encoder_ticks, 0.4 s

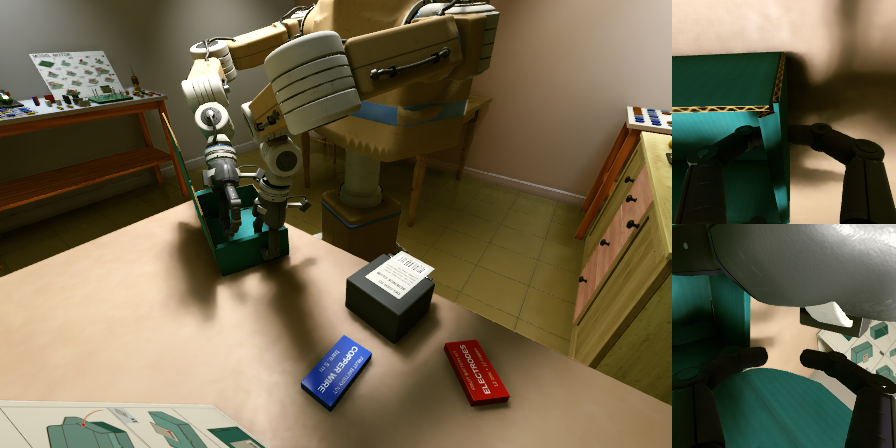R joints 78 -1 -97 77 -37 -8 67, 405 144 110, 14 67 -73, -11 75 66, 28, tips 0 -22 130, 0 22 130. L joints 85 15 -113 111 -64 -27 94, 347 121 28, 23 -8 -97, 0 100 -9, 4, tips 0 9 128, 0 -11 131. Torso joints 548. Base. Camera 485 678 465, -43 -72 -54, -87 50 2
2934,2039,940,2925,1630,1961,2812,28,0,-22,130,0,22,130,3019,2215,757,3308,1318,1736,3115,4,0,9,128,0,-11,131,548,0,0,2048

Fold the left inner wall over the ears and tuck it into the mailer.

2918,2031,926,2894,1650,1977,2778,28,0,-22,130,0,22,131,3019,2218,758,3309,1321,1735,3113,0,0,-4,122,0,17,103,548,0,0,2048
